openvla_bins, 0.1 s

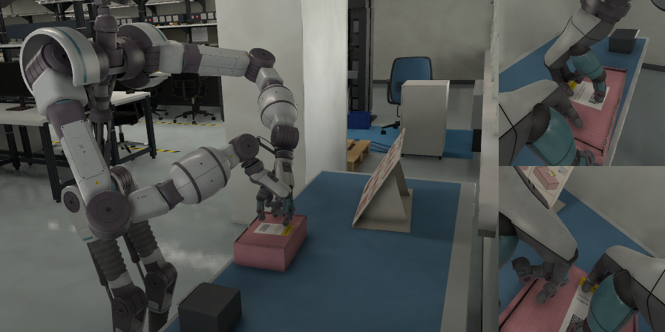R 80 168 1484, -7 93 35, 93 19 -32, 37, tips 22 18 153, 21 97 154, 9 54 93. L 78 140 1581, -31 91 28, -34 -38 86, 26, tips 21 -28 153, 21 -94 156, 9 -54 93. Base. Camera 714, -6 -95 -30

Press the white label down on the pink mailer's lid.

128 124 127 128 128 128 95 128 128 128 128 128 128 128 128 128 128 128 128 128 128 128 53 128 128 128 128 129 128 128 128 128 128 128 128
